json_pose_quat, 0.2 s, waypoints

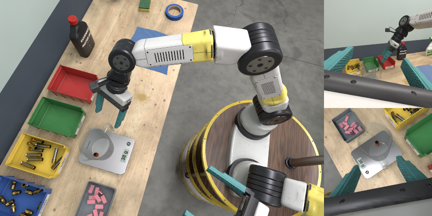R 694 87 248, 19 47 -86, 93 -38 0, 83. L 358 243 430, 94 -33 -7, -33 -92 -22, 110. Camera 478 246 923, 5 -34 -94, -96 -27 5
{"right": {"position": [0.694, 0.087, 0.248], "rotation": [0.145, -0.800, -0.539, -0.220], "gripper": 0.083}, "left": {"position": [0.358, 0.243, 0.430], "rotation": [0.039, 0.704, -0.201, 0.681], "gripper": 0.110}}

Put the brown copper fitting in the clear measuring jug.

{"right": {"position": [0.681, 0.056, 0.259], "rotation": [0.167, -0.789, -0.536, -0.248], "gripper": 0.090}, "left": {"position": [0.358, 0.242, 0.430], "rotation": [0.038, 0.704, -0.200, 0.681]}}
